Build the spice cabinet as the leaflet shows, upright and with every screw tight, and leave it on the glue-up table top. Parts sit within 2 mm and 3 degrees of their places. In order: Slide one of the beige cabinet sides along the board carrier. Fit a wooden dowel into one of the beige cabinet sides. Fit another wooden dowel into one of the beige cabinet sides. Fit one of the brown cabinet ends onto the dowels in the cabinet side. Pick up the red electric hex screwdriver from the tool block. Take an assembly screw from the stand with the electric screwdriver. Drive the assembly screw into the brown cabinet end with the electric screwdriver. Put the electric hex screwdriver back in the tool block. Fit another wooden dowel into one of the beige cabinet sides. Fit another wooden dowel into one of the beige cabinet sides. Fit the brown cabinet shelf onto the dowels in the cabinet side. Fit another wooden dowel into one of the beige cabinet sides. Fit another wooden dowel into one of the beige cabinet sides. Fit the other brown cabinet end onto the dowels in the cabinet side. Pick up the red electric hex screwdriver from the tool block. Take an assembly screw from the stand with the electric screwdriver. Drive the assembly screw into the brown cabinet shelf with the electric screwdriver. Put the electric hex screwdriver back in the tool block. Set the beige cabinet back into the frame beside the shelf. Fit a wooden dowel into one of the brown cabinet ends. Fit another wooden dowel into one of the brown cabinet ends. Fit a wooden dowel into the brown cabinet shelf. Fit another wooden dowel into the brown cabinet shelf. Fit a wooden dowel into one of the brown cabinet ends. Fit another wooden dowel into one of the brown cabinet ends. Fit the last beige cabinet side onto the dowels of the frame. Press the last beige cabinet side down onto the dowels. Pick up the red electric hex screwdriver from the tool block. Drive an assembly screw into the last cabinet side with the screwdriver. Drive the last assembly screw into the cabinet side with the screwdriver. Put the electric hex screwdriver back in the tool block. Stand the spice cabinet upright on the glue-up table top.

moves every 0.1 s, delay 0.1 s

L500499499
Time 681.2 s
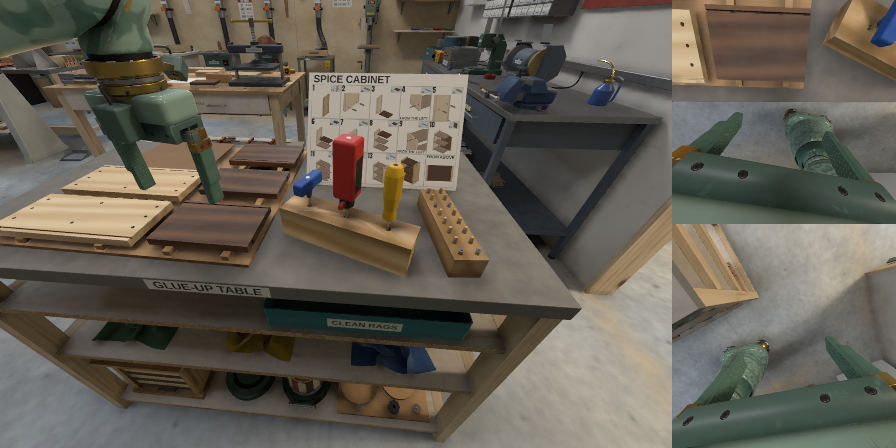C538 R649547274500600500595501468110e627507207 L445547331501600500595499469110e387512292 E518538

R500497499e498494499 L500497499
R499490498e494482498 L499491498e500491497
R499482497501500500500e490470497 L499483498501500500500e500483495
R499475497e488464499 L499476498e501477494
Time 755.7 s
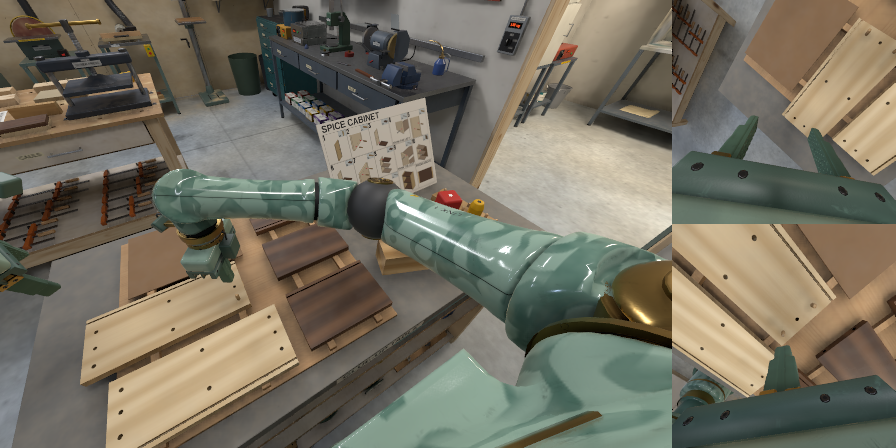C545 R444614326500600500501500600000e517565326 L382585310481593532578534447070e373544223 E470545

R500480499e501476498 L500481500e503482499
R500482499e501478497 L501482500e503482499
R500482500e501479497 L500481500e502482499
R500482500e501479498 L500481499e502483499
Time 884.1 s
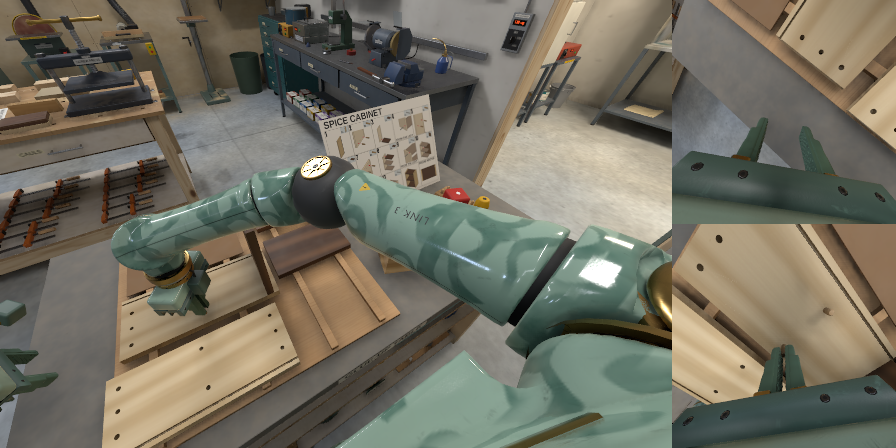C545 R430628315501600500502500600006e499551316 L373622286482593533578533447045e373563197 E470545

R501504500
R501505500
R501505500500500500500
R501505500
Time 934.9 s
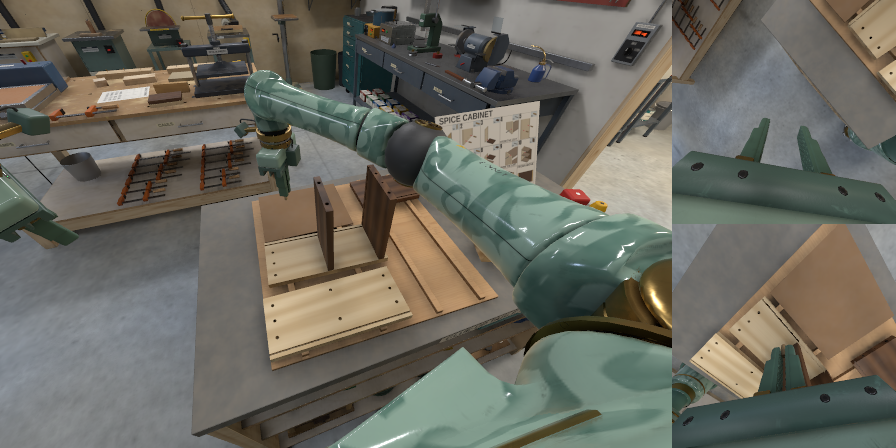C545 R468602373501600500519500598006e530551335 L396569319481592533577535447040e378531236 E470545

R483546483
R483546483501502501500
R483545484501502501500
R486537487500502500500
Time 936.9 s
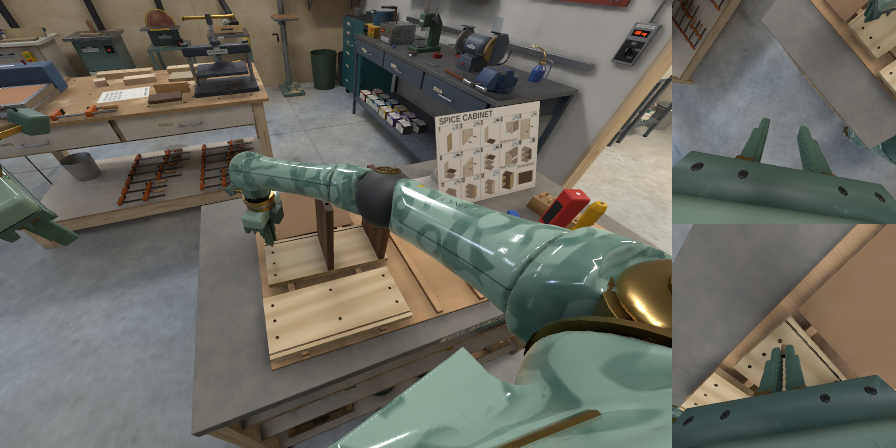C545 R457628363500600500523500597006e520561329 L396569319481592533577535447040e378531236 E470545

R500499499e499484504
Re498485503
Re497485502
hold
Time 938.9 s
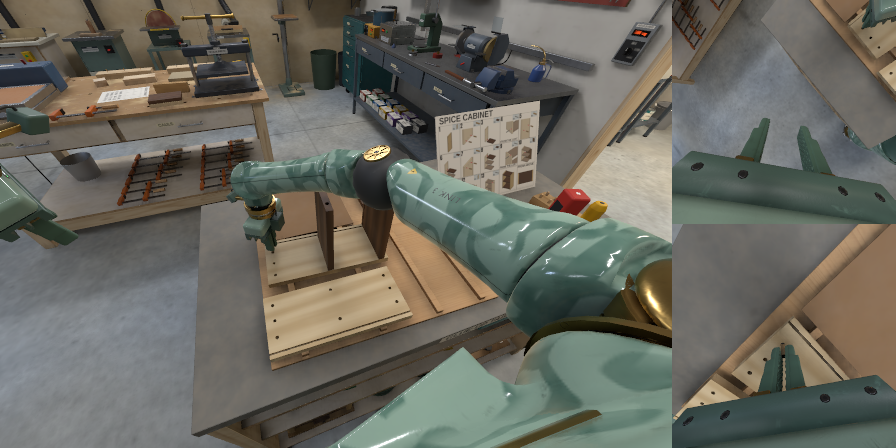C545 R457633362500600501524499597006e519555330 L396569318481592533577535447040e378530236 E470545

R500505499
R501506500
R501508500
R501509500
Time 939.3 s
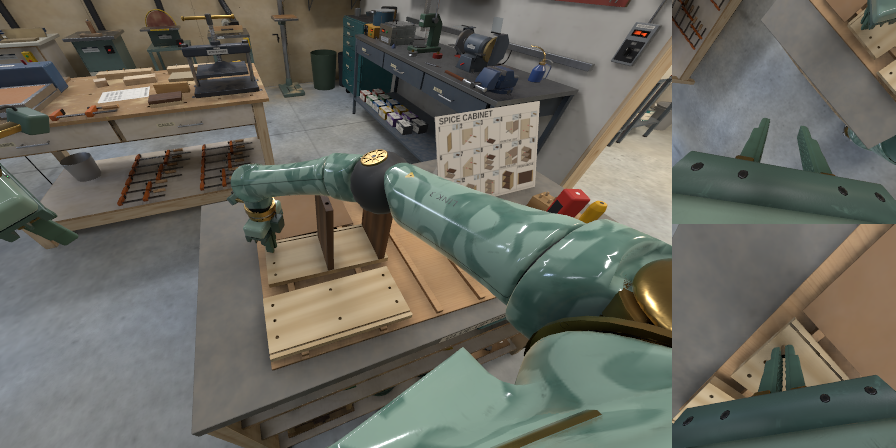C545 R457635362500600501523499597006e518557329 L396569319481592533577535447040e378531236 E470545

R501510500
R501511501
R502513501
R502513501500500499500
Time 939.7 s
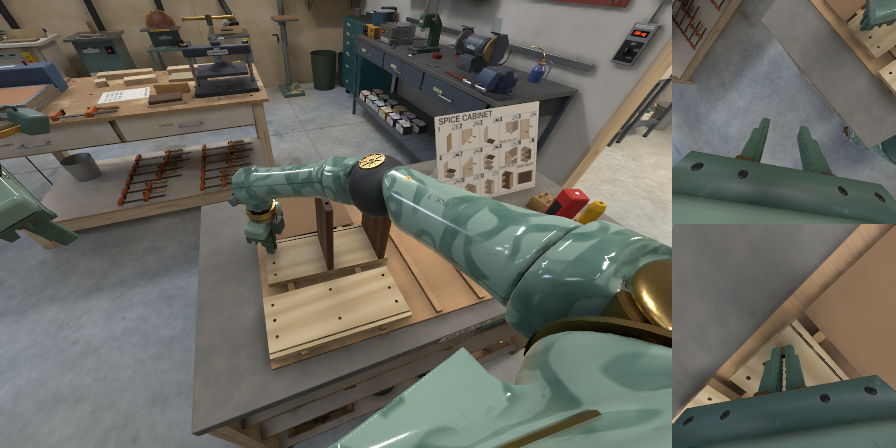C545 R456636362499600501523499597006e517558329 L396569319481592533577535447040e377531236 E470545

R500501501500500500500
hold
R500501501500500500500
R501501499
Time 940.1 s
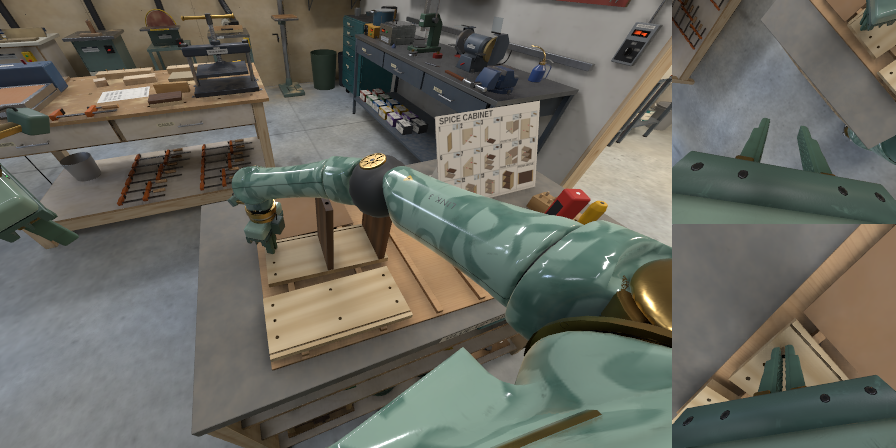C545 R457636362499600501524500597006e518557328 L396569318481593533577535447040e378530235 E470545

hold
hold
R500500500
hold
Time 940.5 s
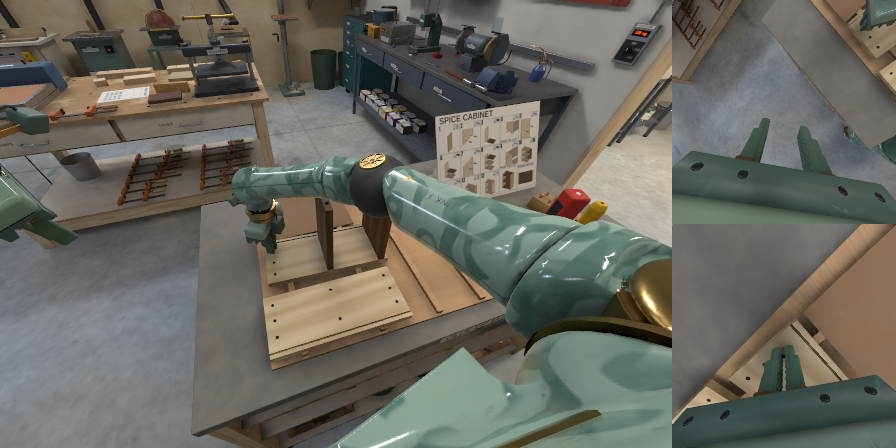C545 R457636362500600501523499597006e517557328 L396569318481592533577535447040e378530236 E470545

hold
hold
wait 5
R500500500500500500512
hold
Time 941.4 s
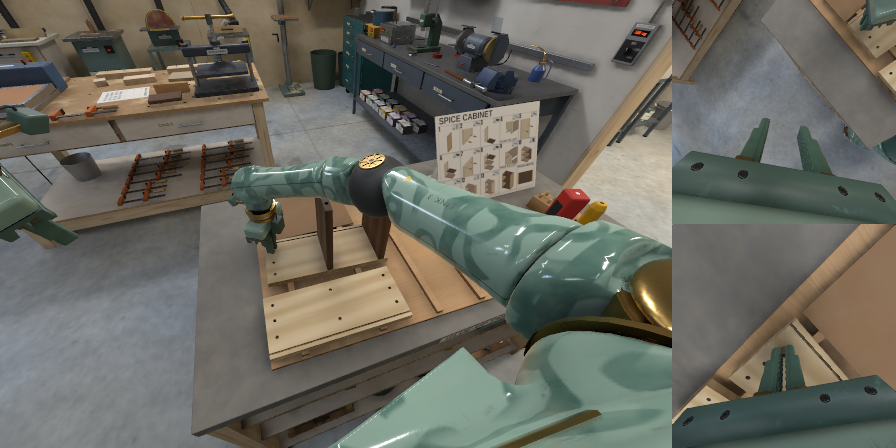C545 R457636362500600501523499597009e517557328 L396569319481592533577535447040e378530236 E470545

hold
hold
R501497499
R501491499
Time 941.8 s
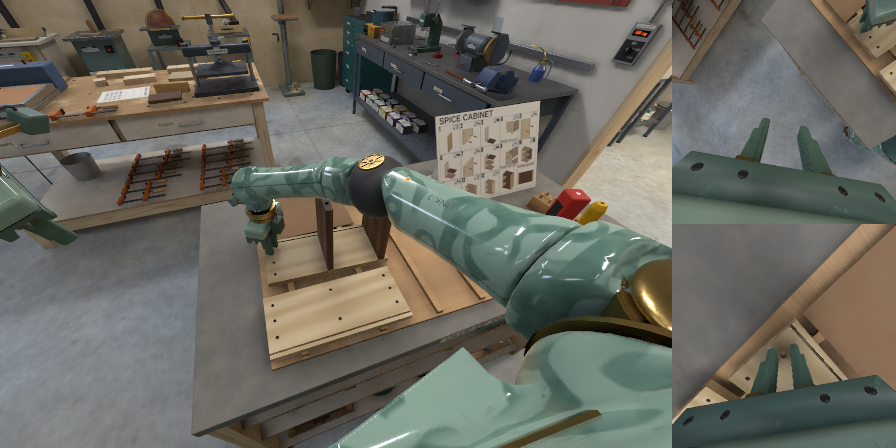C545 R457636362500600501523499597018e517557328 L396569318481592533577535447040e378530236 E470545

R502482498
R503468495
R506456491501499500500
R507449488
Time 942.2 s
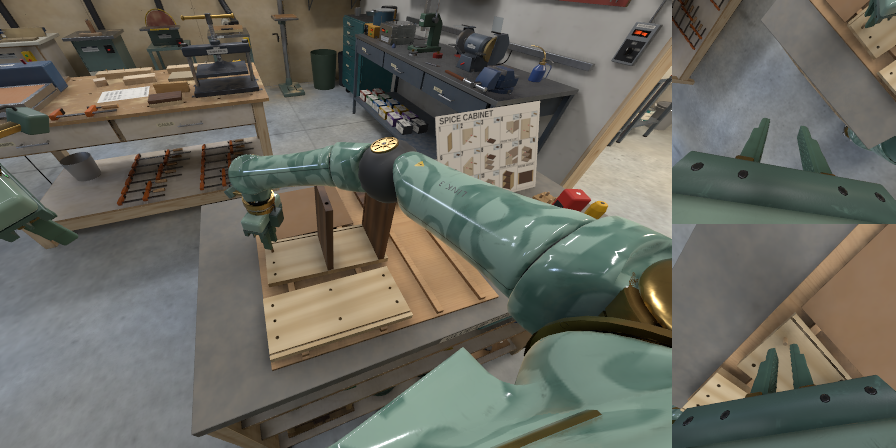C545 R458623360499600502523498597018e524549333 L396569318481592533577535447040e378530235 E470545

R508449485501499500500e521464510
R508448484501498501500e520463508
R511448485501498501500
R515448486501498501500
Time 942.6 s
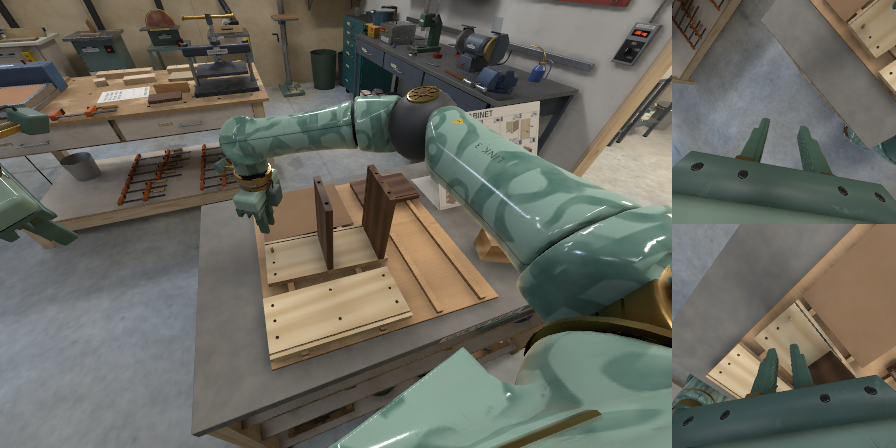C545 R462602354498600505521496598018e533534337 L396569318481592533577535447040e378530236 E470545

R520451488501498501500
R528456492502497501500
R537462496503496501500
R544471500504496501500
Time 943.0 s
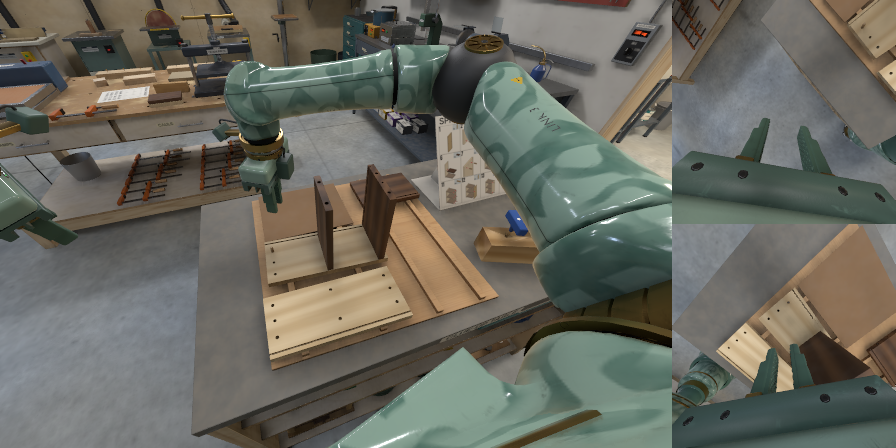C545 R473583351496600508517492598018e548523337 L396569318481592533577535447040e378530236 E470545

R549479504504496501500
R552488508504496501500
R553494510504496501500
R554498511505496501500
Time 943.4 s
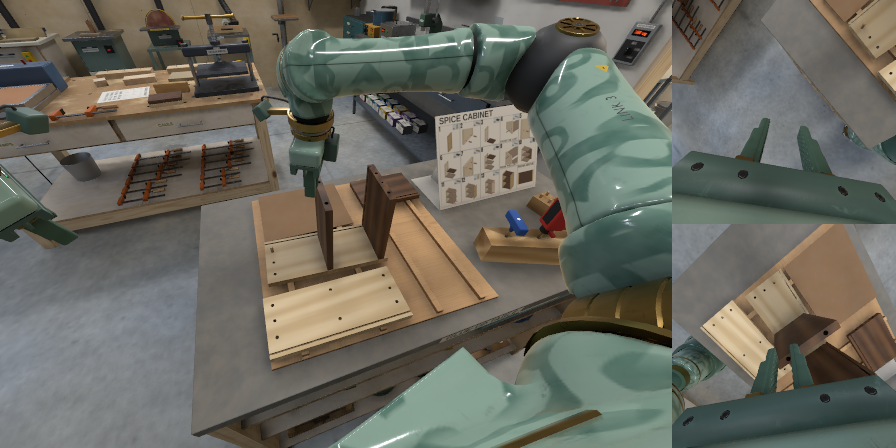C545 R494577354493599515511486598018e571522335 L396569318481592533577535447040e378530235 E470545

R554499511505496501500
R554500512505496501500
R554500512505496501500
R554500512505495501500
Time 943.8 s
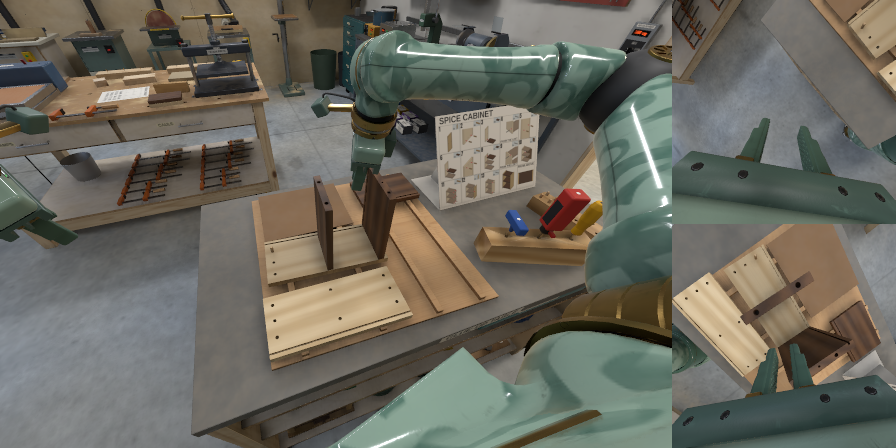C545 R514577358490597521506480598018e588526330 L396569318481592533577535447040e378530235 E470545

R552502514505495501500
R547508520505495502500
R537515527506495502500
R519524534506496501500
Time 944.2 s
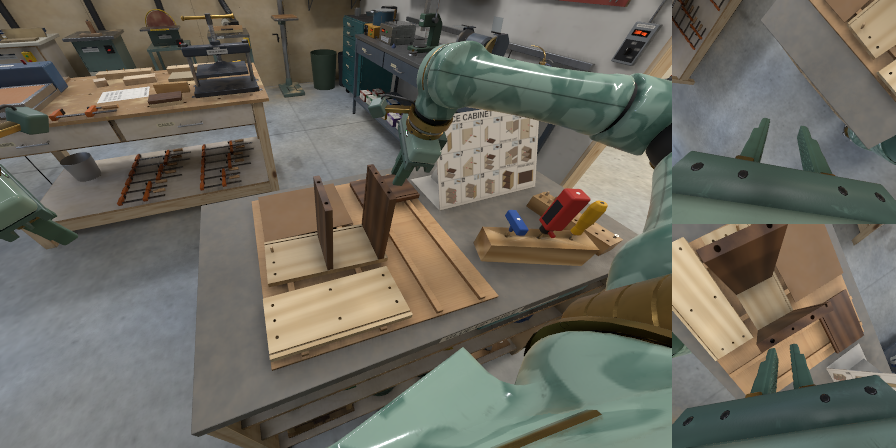C545 R536580367484595528499472596018e608535316 L396569318481592533577535447040e377530236 E470545

R503529536506497501500
R493527530505497500500
R491519520503498500500e489498511
R494508509e493497506
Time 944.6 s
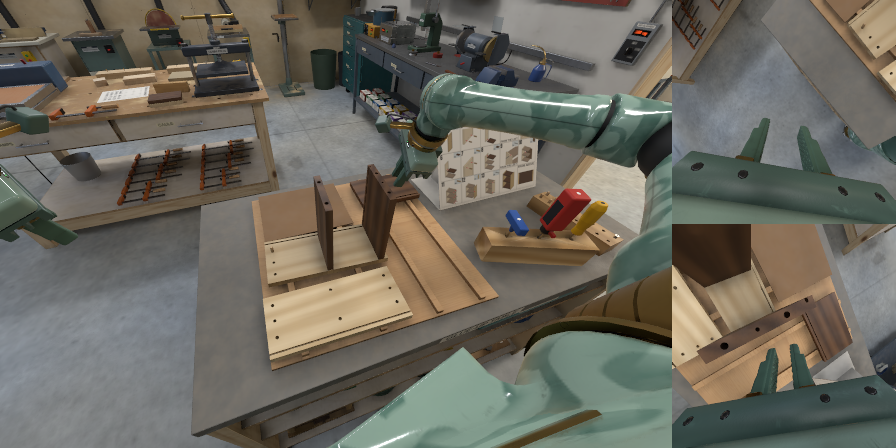C545 R536591379483593533495466594018e605536319 L396569318481592533577535447040e378530235 E470545

R497501503
hold
hold
hold
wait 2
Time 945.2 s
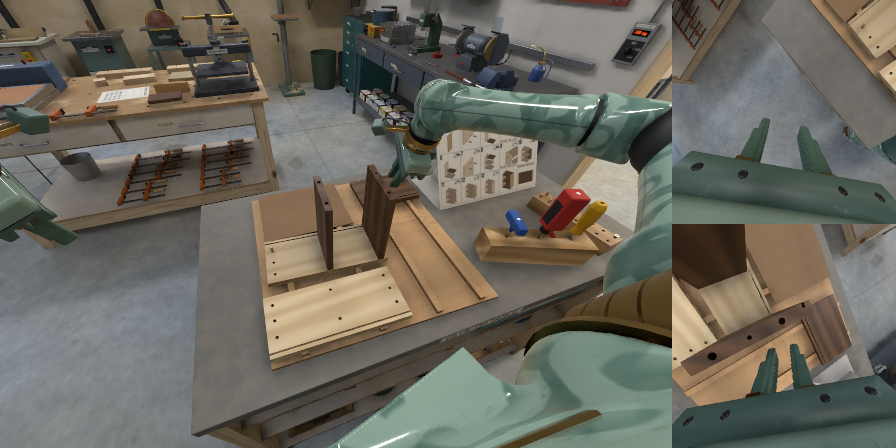C545 R535592381482593533495466594018e604536320 L396569318481592533577535447040e378530236 E470545

R499500499
hold
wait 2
B499498500
B498492500
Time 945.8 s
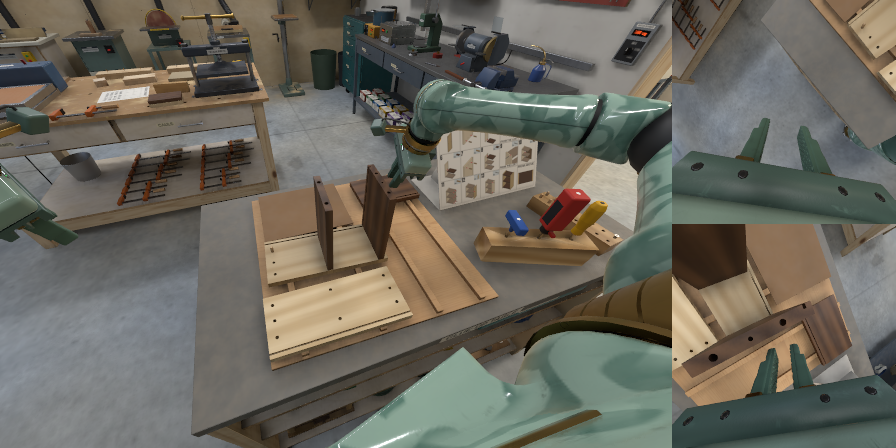C545 R535592380482593533495466594018e604536320 L396569318481592533577535447040e378530236 E470545

B497484500
B495477500
B494471500
B493466499
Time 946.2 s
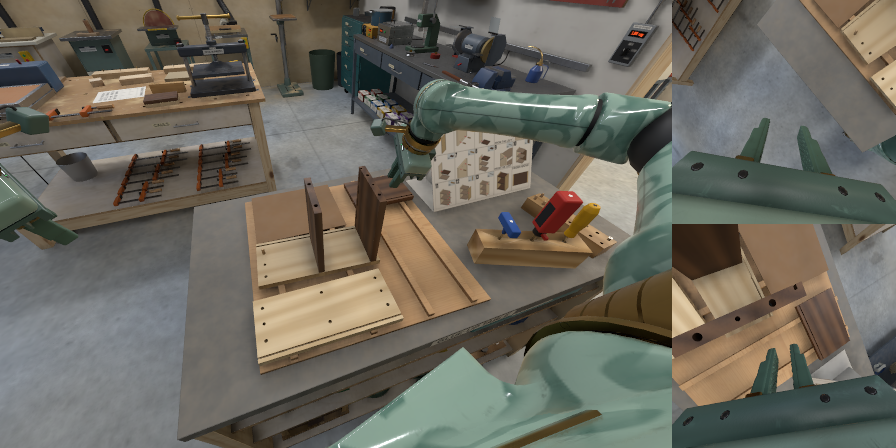C545 R535592380482593533495466594018e604536320 L396569318481592533577535447040e378530235 E470545

R500499499 B491460499
B490457500
B490454500
B490453500
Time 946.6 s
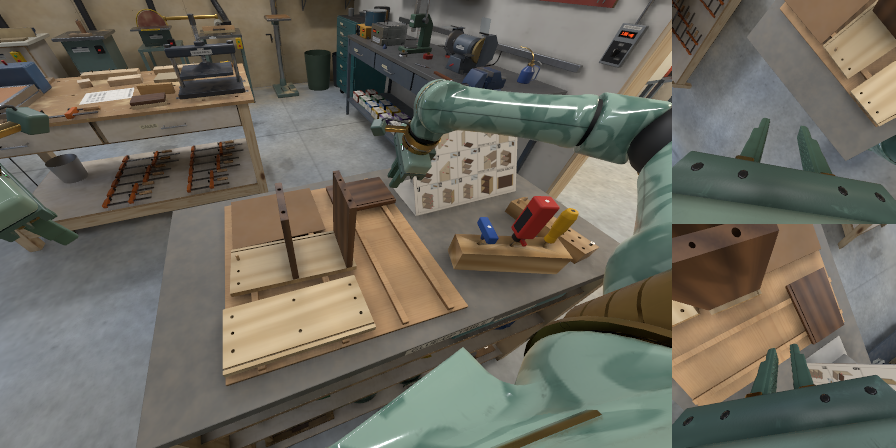C545 R535592380482593533495466594018e604536320 L396569318481592533577535447040e377530236 E470545

B489452500
B490454500
B491457499
B491460499
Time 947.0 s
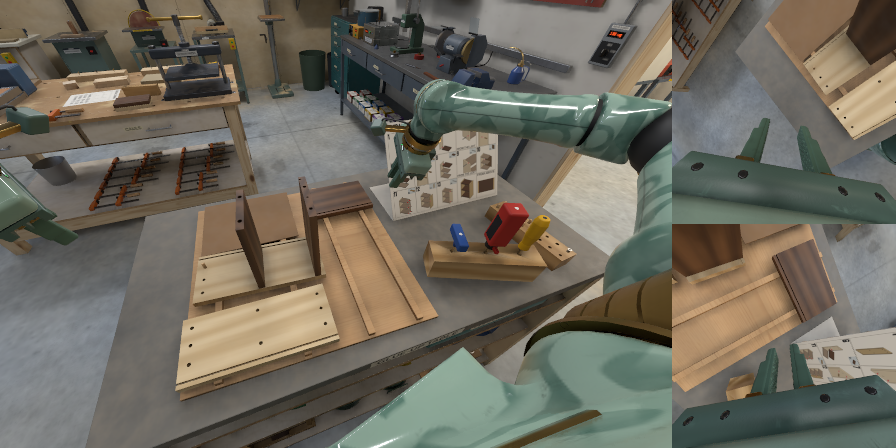C545 R534592380482593533495466594018e604536320 L396569318481592533577535447040e377530236 E470545

B492464500
B493470500
B495477500
B496483499
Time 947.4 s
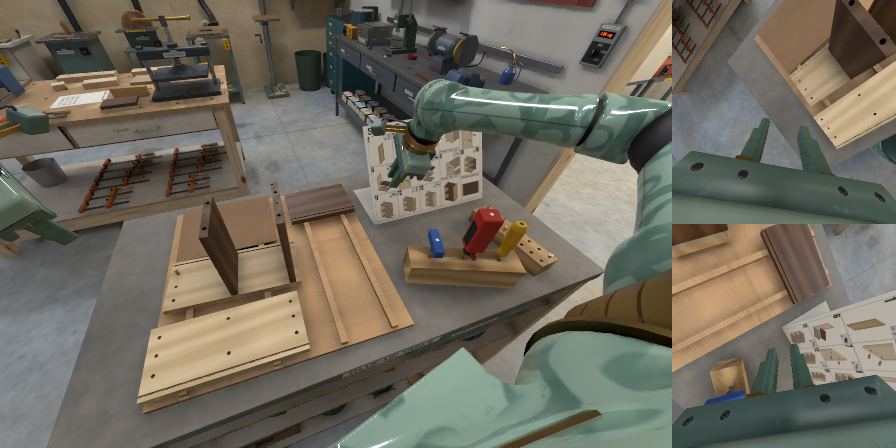C545 R534592380482593533495466594018e604536320 L396569318481592533577535447040e377530235 E470545

B498490500
hold
hold
hold
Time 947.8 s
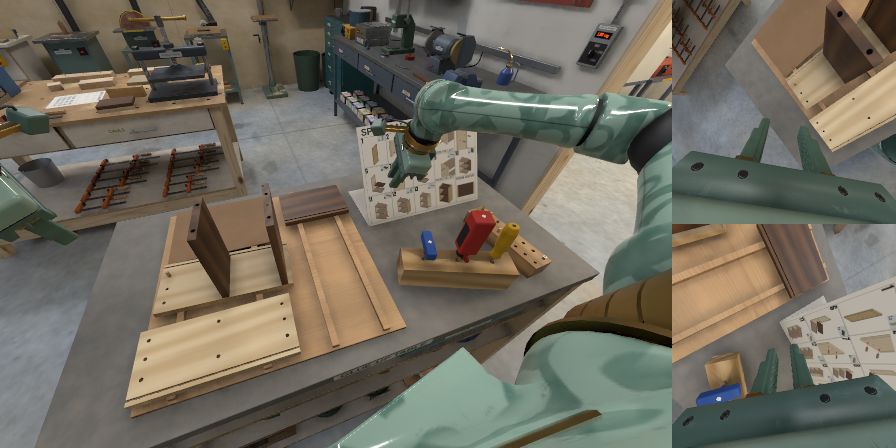C545 R535592380482593533495466594018e604536320 L396569318481592533577535447040e378530235 E470545

hold
hold
R512503500499501500500
R524506499497502499500
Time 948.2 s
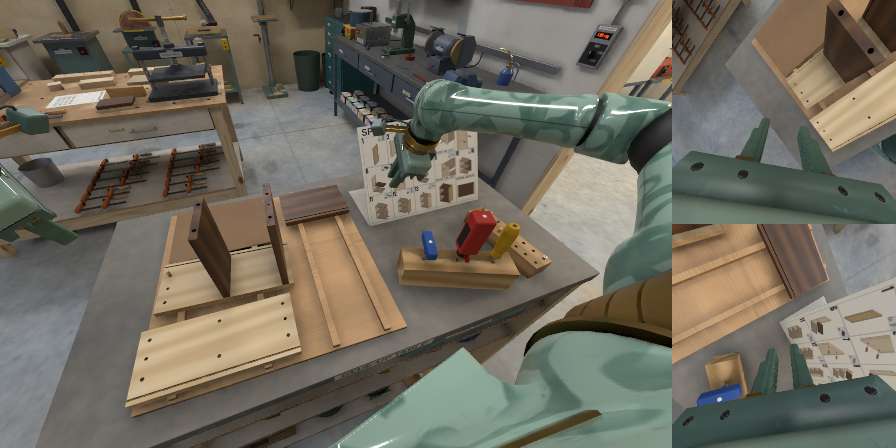C545 R536592380482593533495466594018e605536319 L396569318481592533577535447040e378530235 E470545

R538510498495504499500
R548512499494505498500
R553515499493505498500
R552516499493505498500
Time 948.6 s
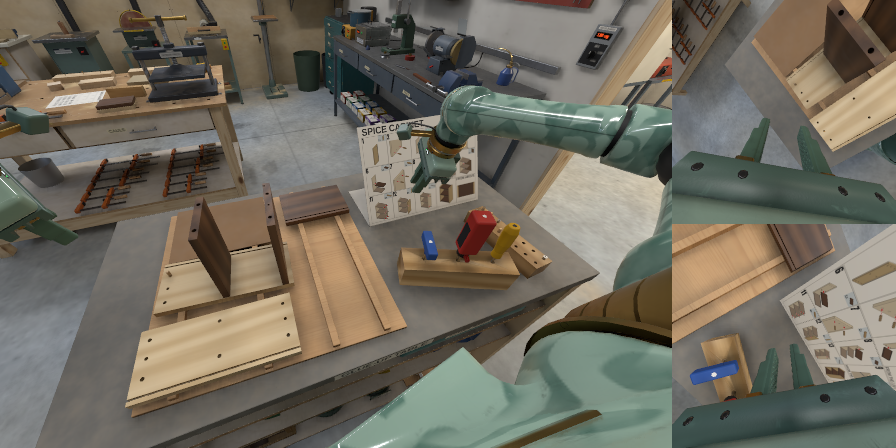C545 R555598380486596526501474597018e612539312 L396569318481592533577535447040e377530236 E470545

R552517499494506498500
R552518498494506497500
R551520498494505497500
R550521499494505497500
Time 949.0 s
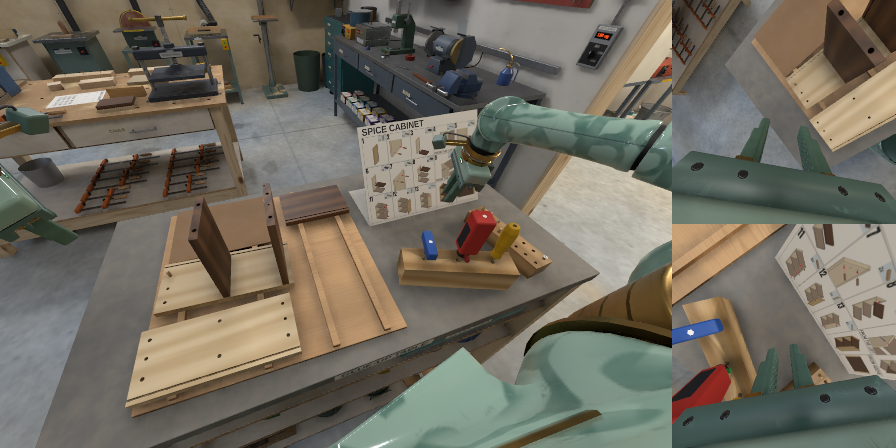C545 R577606380491598517508483598018e616540307 L396569318481592533577535447040e378530236 E470545

R549522499494506498500
R549524499495506498500
R548526499495505497500
R548526499495505497500
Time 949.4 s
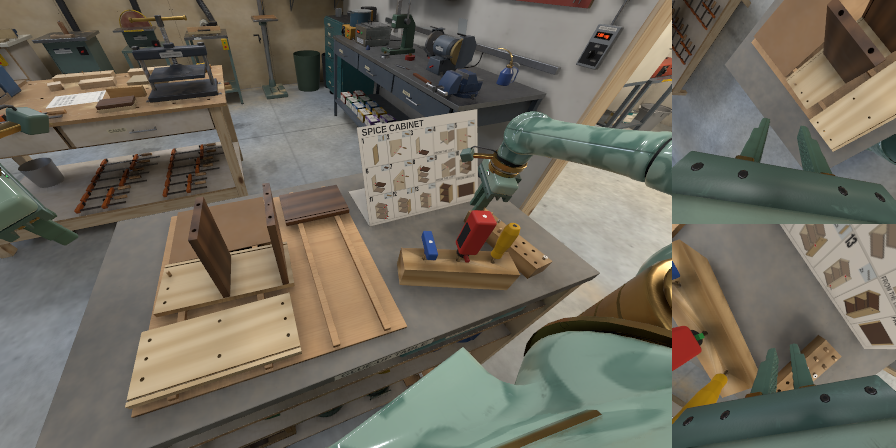C545 R598616379495599509515491598018e617541306 L396569318481592533577535447040e378530236 E470545

R546526500495505497500
R545526499495505497500
R537521500496504497500
R527515500498502498500
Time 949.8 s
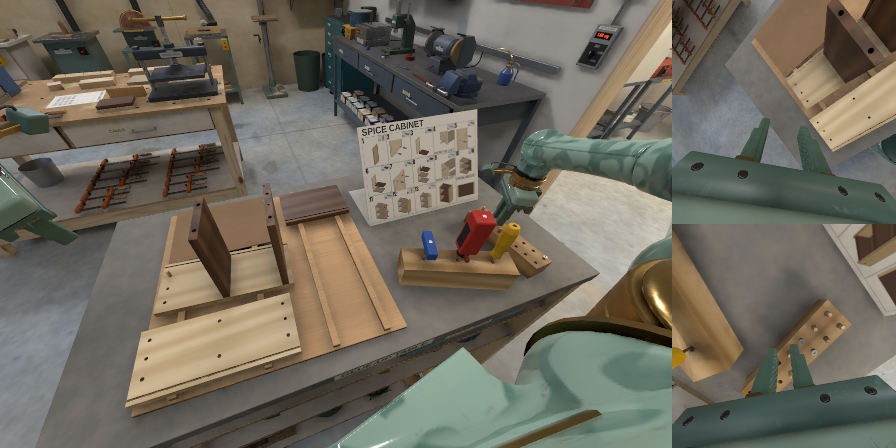C545 R616627379499600502522498598018e613544311 L396569318481592533577535447040e377530235 E470545

R514508500499501499500
hold
hold
hold
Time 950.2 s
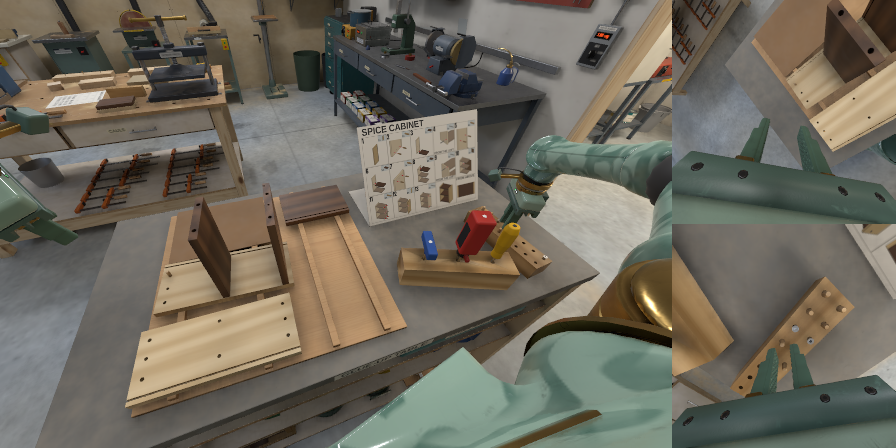C545 R620629379500600501523499597018e611545313 L396569318481592533577535447040e378530236 E470545

hold
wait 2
R498506499500500499500
R497512499
R497514500e493501508
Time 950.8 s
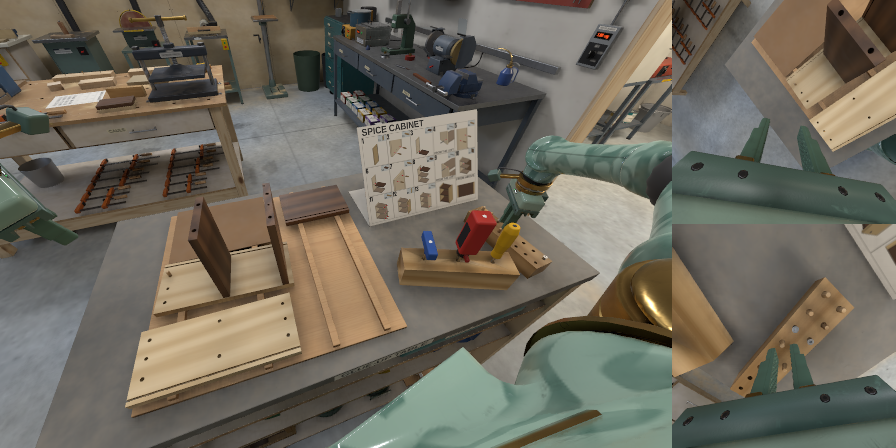C545 R619631379501600501523499597018e610546313 L396569318481592533577535447040e378530236 E470545

R499512500e494503507
R500506501e496501503
hold
hold
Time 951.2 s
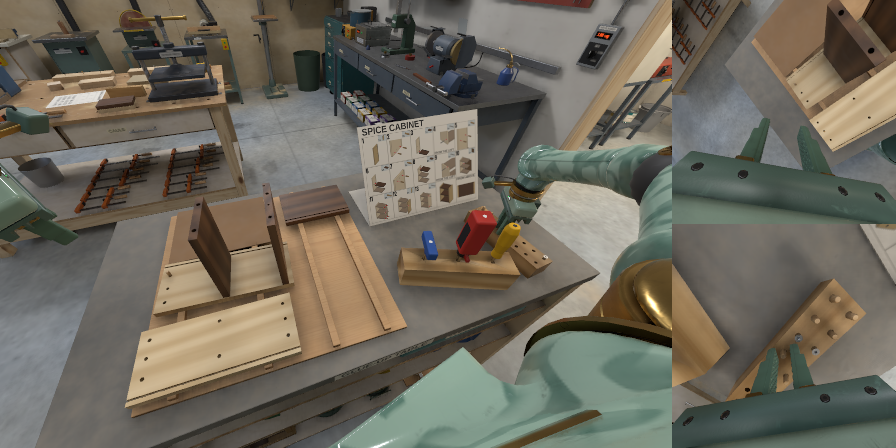C545 R619635379501600501523499597018e609546315 L396569318481592533577535447040e378530235 E470545

hold
R500499500500501500482
hold
R500500499500500500500
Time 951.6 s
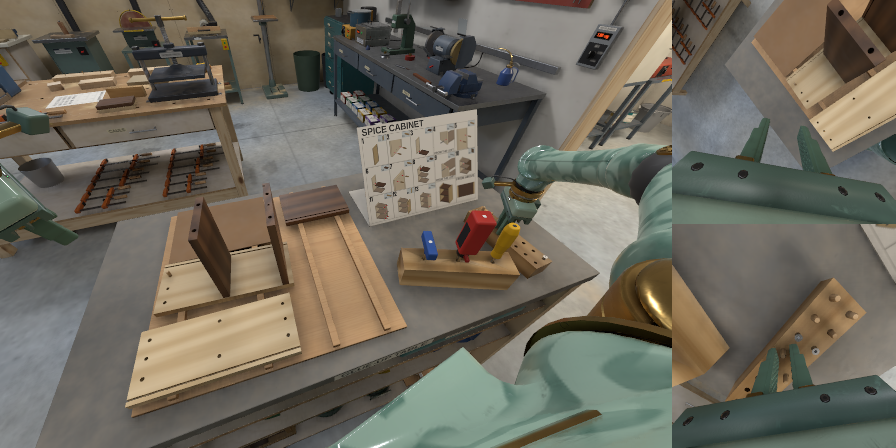C545 R619635379501600501524499597007e609546315 L396569318481592533577535447040e378530236 E470545

R500500499
hold
hold
R500493500
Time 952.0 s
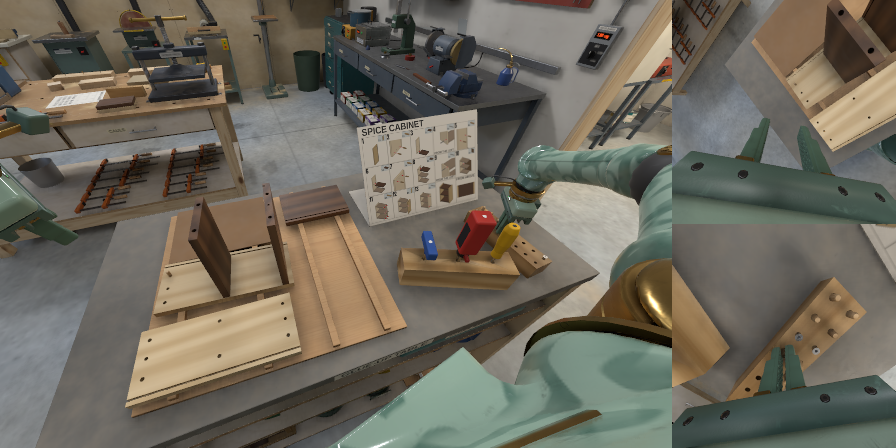C545 R619635379501600501523499597006e609546315 L396569318481592533577535447040e378530236 E470545

R499485500
R495476499
R488471498
R473475498
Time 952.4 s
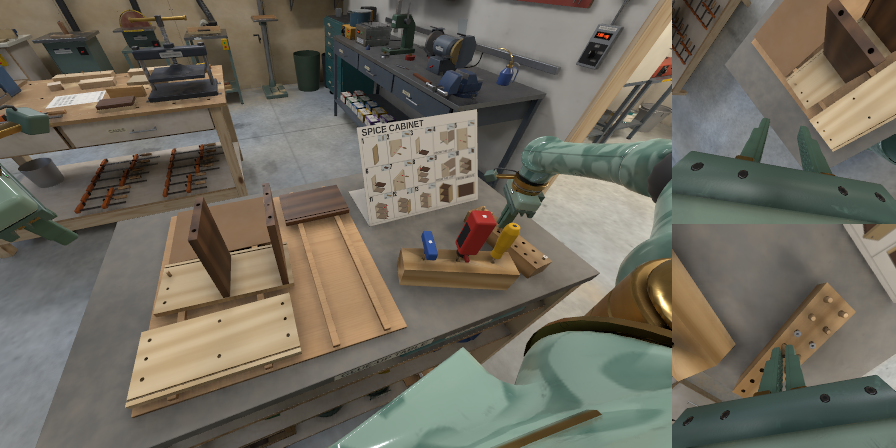C545 R616626379501600501523499597006e612543311 L396569318481592533577535447040e377530236 E470545

R459483499
R451487499
R450488498
R450488498
